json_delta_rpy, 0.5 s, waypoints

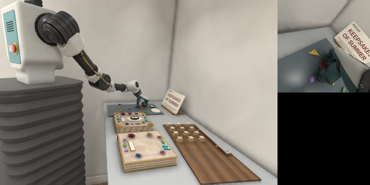R 649 -154 4, 0 0 -100, 95 -32 0, 17, tips 17 24 107, 17 68 108, 6 43 75, -10 41 66, -22 40 59. Base. Camera -303 -778 398, 80 56 -23, 58 -81 5

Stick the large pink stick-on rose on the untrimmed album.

{"arm": {"position": {"x": -0.5, "y": 0.3, "z": -0.8}, "rotation": {"roll": 0.0, "pitch": 0.1, "yaw": 0.0}, "grip": 0.01, "thumb": {"thumb_x": -0.1, "thumb_y": 5.3, "thumb_z": -2.0}, "index": {"index_x": 1.2, "index_y": -8.0, "index_z": -2.3}, "middle": {"middle_x": 0.0, "middle_y": 0.1, "middle_z": -5.4}, "ring": {"ring_x": 0.0, "ring_y": 0.0, "ring_z": -5.3}, "little": {"little_x": 1.1, "little_y": 0.0, "little_z": -3.3}}}
